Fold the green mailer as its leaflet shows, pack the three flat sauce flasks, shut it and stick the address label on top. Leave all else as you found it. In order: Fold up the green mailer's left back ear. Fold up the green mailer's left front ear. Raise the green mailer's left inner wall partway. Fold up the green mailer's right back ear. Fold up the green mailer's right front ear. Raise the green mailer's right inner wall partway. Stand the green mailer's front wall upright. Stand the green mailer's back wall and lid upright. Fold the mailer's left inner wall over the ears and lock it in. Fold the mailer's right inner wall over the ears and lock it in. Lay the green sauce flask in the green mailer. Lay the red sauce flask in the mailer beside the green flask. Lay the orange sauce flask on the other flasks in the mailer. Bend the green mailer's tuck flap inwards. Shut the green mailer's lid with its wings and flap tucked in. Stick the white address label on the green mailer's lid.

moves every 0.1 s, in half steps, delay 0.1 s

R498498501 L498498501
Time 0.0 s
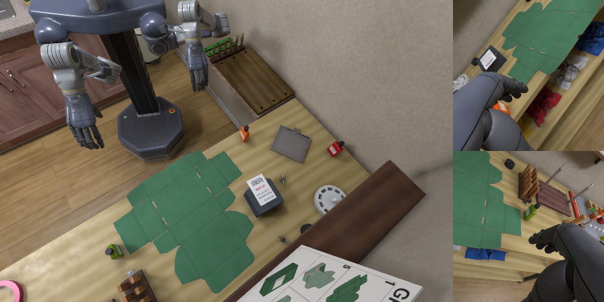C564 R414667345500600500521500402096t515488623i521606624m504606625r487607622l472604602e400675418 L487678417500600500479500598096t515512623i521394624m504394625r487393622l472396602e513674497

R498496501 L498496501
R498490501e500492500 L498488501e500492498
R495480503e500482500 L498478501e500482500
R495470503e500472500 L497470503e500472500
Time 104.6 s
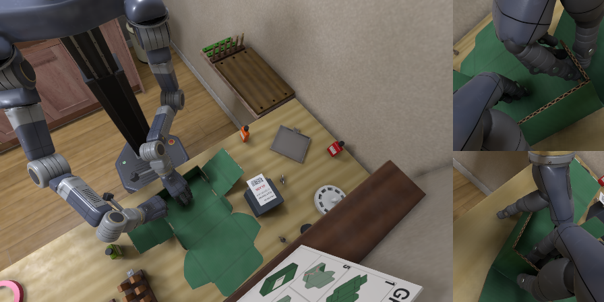C564 R456723291500600500575500566000t515539624i521552626m504551625r488549622l473549609e377679312 L471731308499600498435501576096t516512623i521401626m503397625r488395622l472396603e464700404

Lm501496501
Lm502495500
hold
Lt500497501m502494500
hold
R503502497 L501544504
Lt499497501m502494501
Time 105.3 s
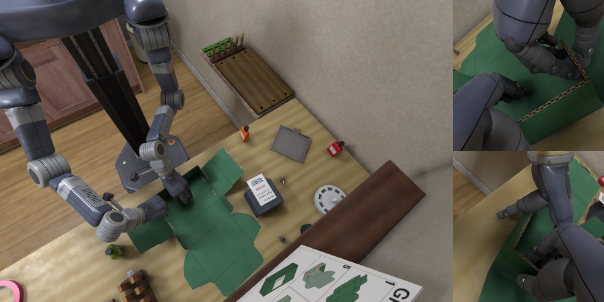C564 R457723290500600501575500567000t515539624i521552626m504551625r488549622l473549609e378679312 L471731308500600498435502576096t515511623i521400626m503397625r488395622l472396603e464700405

hold
Lm503493501
R503504497 Lm503493500
hold
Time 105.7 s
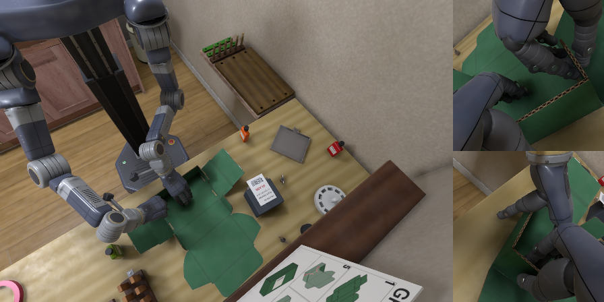C564 R457723290500600501575500567000t515539624i521552626m504551625r488549622l473549609e378679311 L471731308500600497435502576096t515510624i521400626m504396625r488395622l472396603e464700405

Lm502493500
hold
Rt498519493r500495497 Lt500499500
R503504497t499509497i500496499m500498499r500497498
Rt500499500i500501500m500501500r501500500 L501544504m502493500
Rt500498500i500502500m500502500r500502500l500502500
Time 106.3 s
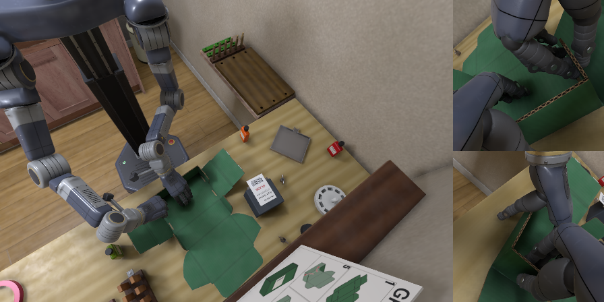C564 R457723290500600501574500567000t516539625i521553626m504552625r487549621l473549609e378679311 L471731308501600497435503576096t515509624i521400626m504396625r488395622l472396603e464700405

Rt499498500i500503500m500503500r500503500l500504500 Lt501501500
Rt499497500i500504500m500504500r500504500l499505500
Rt499492499i500510499m500509500r501508499l500513500 L501546504
Rm500509500r500513500l500511500 Li500495498m501493500
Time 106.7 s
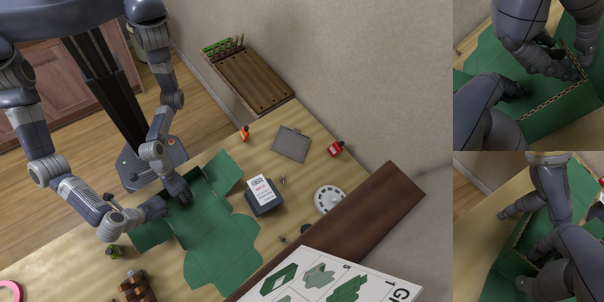C564 R457723291500600501575500567005t515535625i521556626m504555625r488553622l472553609e378679312 L471732308501600497435503576096t515511624i521400626m505395625r488395622l472396603e464700405

Rt500495500m500507501r500510500 Li500494498
Rr499507501l500506500 L501546504i500494498m501494501
Lt499500500i500494498
R503496497m500501500 Li500495498
